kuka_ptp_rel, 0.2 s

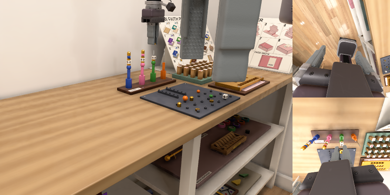R joints 51 61 6 68 0 45 -7, 387 -587 171, 0 0 -100, -69 -73 0, 12. L joints 1 17 43 78 0 42 -1, 470 197 254, 0 0 -100, 0 -100 0, 94. Torso joints 840. Base. Camera 576 457 303, -15 -93 -33, -99 15 3

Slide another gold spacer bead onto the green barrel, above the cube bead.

R: PTP_REL {A1 0.05, A2 1.52, A3 0.39, A4 -0.86, A5 0.00, A6 -1.05, A7 -0.05}
R: GRIP(9.2)
